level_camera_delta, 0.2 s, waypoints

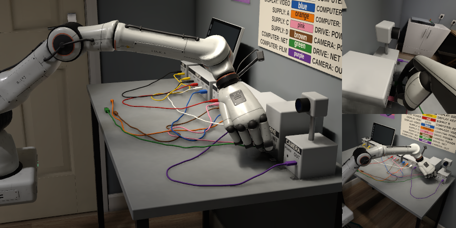R 253 492 1216, 39 91 14, 11 10 -99, 0, tips 20 52 154, 26 82 157, 9 64 89, -15 61 79, -32 60 72. Base. Camera 1327, 0 31 95, 100 1 0

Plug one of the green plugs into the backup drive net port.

R495501500500498500501t507518490i504480488m500500499r500500499l501501500 B500500500
